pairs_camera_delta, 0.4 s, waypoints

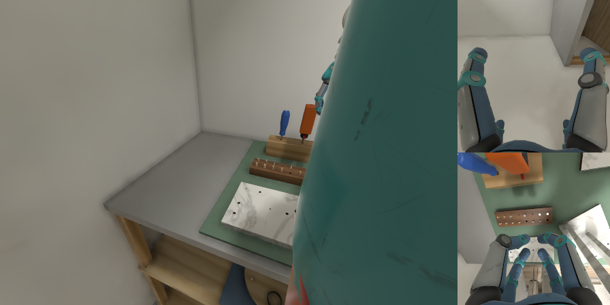R 279 -119 495, -11 84 53, 29 54 -79, 22, tips 0 -17 123, 17 0 124, 0 18 123, -18 0 123. L -326 176 127, 2 -50 86, 69 63 35, 126, tips 0 86 115, 86 0 115, 0 -86 115, -86 0 115. Base. Head -59 30. Camera 399, 0 -87 -50

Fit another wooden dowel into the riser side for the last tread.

R: position x=-6 y=+139 z=+49 rotation rx=+1.7 ry=-12.4 rz=-6.9 grip=-3 thumb thumb_x=+0 thumb_y=+0 thumb_z=+0 index index_x=+0 index_y=+0 index_z=+0 middle middle_x=+0 middle_y=-1 middle_z=+0 ring ring_x=+1 ring_y=+0 ring_z=+0 | L: position x=+0 y=+0 z=+0 grip=-1 thumb thumb_x=+0 thumb_y=+0 thumb_z=+0 index index_x=+0 index_y=+0 index_z=+0 middle middle_x=+0 middle_y=-1 middle_z=+0 ring ring_x=+0 ring_y=+0 ring_z=-1 | base forward=+0 left=+0 turn_left=+0.0
